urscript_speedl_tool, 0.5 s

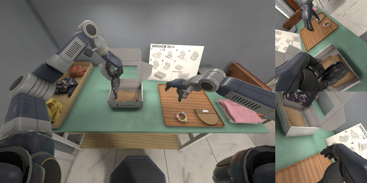R 215 442 365, 8 99 8, -56 -2 83, 88, tips 15 -5 125, 21 98 126, 4 99 125, -12 99 121, -27 96 106. L -139 356 437, -20 98 0, -98 -20 1, 17, tips 15 -28 124, 21 -59 126, 5 -60 125, -12 -60 122, -27 -58 109. Base. Head 0 49. Camera 587, 0 75 66, 100 0 0

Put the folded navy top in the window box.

speedl(in_tool([-0.137, -0.194, 0.035, 0.03, 0.09, 0.57]), a=5) # right
rq_move(23) # right
set_thumb([0.000, 0.000, 0.000]) # right
set_index([0.000, 0.000, 0.000]) # right
set_middle([0.000, 0.000, 0.000]) # right
set_ring([0.000, 0.000, 0.000]) # right
set_little([0.000, 0.000, 0.000]) # right
speedl(in_tool([-0.001, -0.055, 0.113, -0.18, 0.00, 0.00]), a=5) # left
rq_move(248) # left
set_thumb([0.000, 0.002, 0.002]) # left
set_index([0.001, -0.002, 0.000]) # left
set_middle([0.000, 0.000, 0.000]) # left
set_ring([0.000, 0.000, 0.000]) # left
set_little([0.000, 0.000, 0.000]) # left
set_base([0.000, 0.000, 0.000])
set_head([0.00, 0.00])
